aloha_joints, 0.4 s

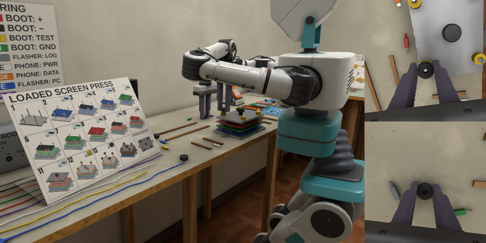R joints 90 18 -88 69 90 -92 -117, 557 -101 14, 0 0 -100, 22 97 0, 28. L joints 100 18 -81 102 -78 99 -15, 387 27 107, 0 0 -100, -98 18 0, 29. Torso joints 283. Base. Camera -136 1072 390, 56 -78 -28, -82 -58 -1
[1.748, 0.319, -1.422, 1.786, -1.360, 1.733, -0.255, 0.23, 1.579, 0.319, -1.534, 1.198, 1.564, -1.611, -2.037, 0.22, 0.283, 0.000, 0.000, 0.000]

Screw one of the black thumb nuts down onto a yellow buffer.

[1.742, 0.328, -1.413, 1.800, -1.362, 1.739, -1.157, 0.18, 1.578, 0.319, -1.535, 1.199, 1.563, -1.610, -2.037, 0.18, 0.284, 0.000, 0.000, 0.000]
